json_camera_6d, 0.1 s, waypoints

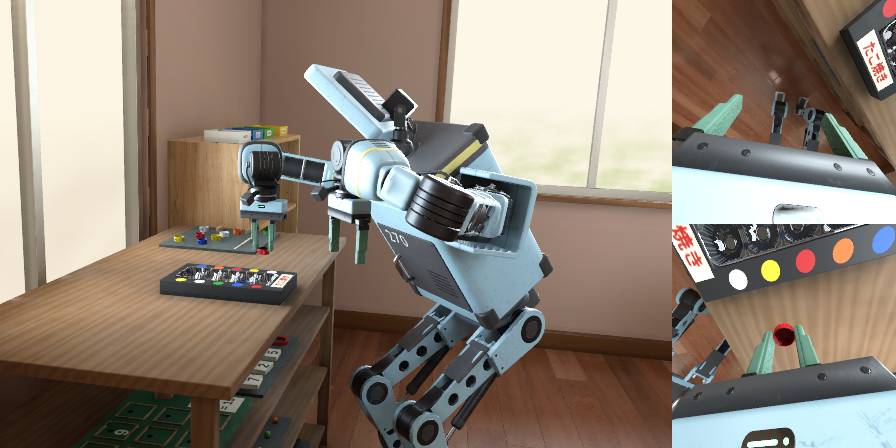R -186 56 1648, -4 98 20, -98 -7 16, 29. L 24 61 1395, -5 98 18, -45 -18 87, 110. Base. Camera 453, 4 -98 -19
{"right": {"position": [-0.186, 0.056, 1.648], "rotation": [-0.168, 0.189, -0.967, -0.985, -0.073, 0.157], "gripper": 0.029}, "left": {"position": [0.024, 0.061, 1.395], "rotation": [-0.889, 0.042, -0.455, -0.455, -0.180, 0.872], "gripper": 0.110}, "base": [0.000, 0.000, 0.000]}

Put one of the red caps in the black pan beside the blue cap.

{"right": {"position": [-0.177, 0.075, 1.558], "rotation": [-0.166, 0.188, -0.968, -0.985, -0.067, 0.156], "gripper": 0.023}, "left": {"position": [0.023, 0.061, 1.395], "rotation": [-0.890, 0.049, -0.454, -0.455, -0.187, 0.871], "gripper": 0.110}, "base": [0.000, 0.000, -0.001]}
